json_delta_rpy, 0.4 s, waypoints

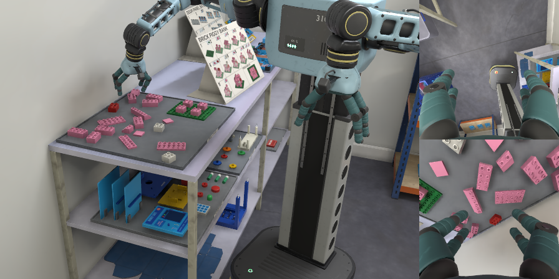R 259 -606 144, -12 -32 -94, 90 -44 4, 71, tips 19 -41 126, 19 46 131, -19 46 130, -19 -45 130. L 505 236 329, 0 0 -100, 0 -100 0, 112, tips 19 66 131, 19 -66 131, -19 -66 131, -19 66 131. Base. Camera 1358 523 728, -73 -51 -45, -58 81 2

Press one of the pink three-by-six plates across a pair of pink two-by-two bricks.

{"right": {"position": {"x": 6.7, "y": -9.5, "z": 3.9}, "rotation": {"roll": 2.8, "pitch": -1.0, "yaw": -13.6}, "grip": 0.31, "thumb": {"thumb_x": -0.2, "thumb_y": 19.3, "thumb_z": -16.9}, "index": {"index_x": 0.0, "index_y": -19.5, "index_z": -20.0}, "middle": {"middle_x": 0.0, "middle_y": -19.8, "middle_z": -20.0}, "ring": {"ring_x": 0.0, "ring_y": 19.6, "ring_z": -19.5}}, "base": {"forward": -0.1, "left": -0.1, "turn_left": 0.0}}
